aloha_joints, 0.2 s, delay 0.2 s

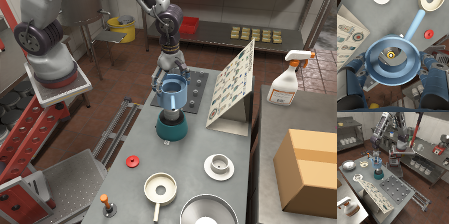R joints 47 28 113 0 39 134, 539 -367 1063, 0 0 -100, -100 2 0, 108, tips 19 -62 147, 18 62 147, -18 61 147, -18 -62 147. Torso joints 544. Base. Camera 153 -955 1625, 37 60 -71, 83 -55 -3
[0.821, 0.482, 1.980, -0.003, 0.675, 2.343, 0.85, 0.019, -0.062, 0.147, 0.018, 0.062, 0.147, -0.018, 0.061, 0.147, -0.018, -0.062, 0.147, 0.544, 0.000, 0.000, 0.000]

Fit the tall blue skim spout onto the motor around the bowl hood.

[0.785, 0.480, 1.999, -0.008, 0.660, 2.707, 0.74, 0.019, -0.037, 0.148, 0.019, 0.022, 0.146, -0.017, 0.022, 0.147, -0.017, -0.024, 0.147, 0.544, 0.000, 0.000, 0.000]
